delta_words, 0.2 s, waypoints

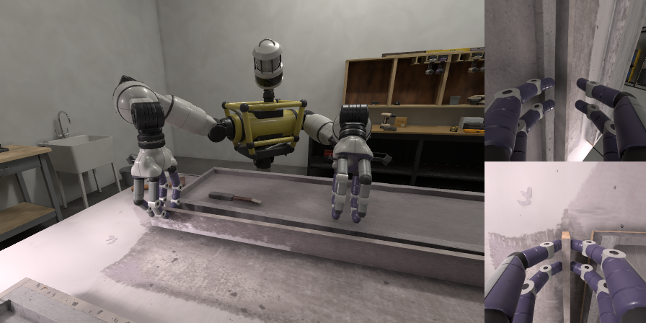R -304 408 755, -1 100 1, 31 -1 95, 12, tips 29 -17 234, 29 21 234, -29 21 234, -29 -17 234. L 303 356 620, -25 75 -62, -23 -66 -71, 50, tips 29 38 234, 29 -38 235, -29 -38 235, -29 38 235. Camera 488, -1 30 95, 100 3 0

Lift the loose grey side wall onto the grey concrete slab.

R right 4 up 17 away 8 tipaway 0 close 12t500524489i500461481m500461481r500535482 L left 1 near 4 tipleft 1 open 1t500500501i500500500m500500500r500500500
